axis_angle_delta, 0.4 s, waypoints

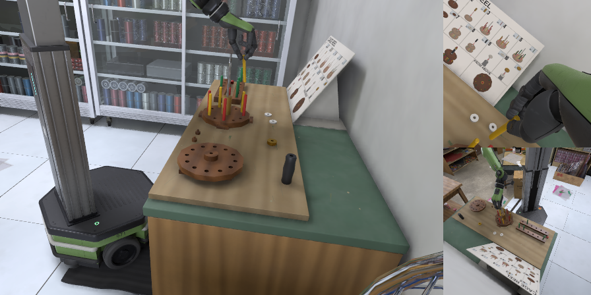R 381 -480 973, 17 -10 -98, 82 -53 19, 0, tips 15 39 124, 24 54 125, 6 54 125, -11 43 56. Base. Camera -275 -1229 1169, 55 69 -48, 80 -59 7

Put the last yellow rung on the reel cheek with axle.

position: -4.3 -4.0 -5.0; rotation: 0.11 0.20 -0.97 14.6; gripper: 0.0; thumb: 0.1 0.7 -0.2; index: -0.1 -0.4 -0.2; middle: 0.0 -0.3 -0.1; ring: 0.0 0.0 0.0
base: 0.0 0.0 0.0
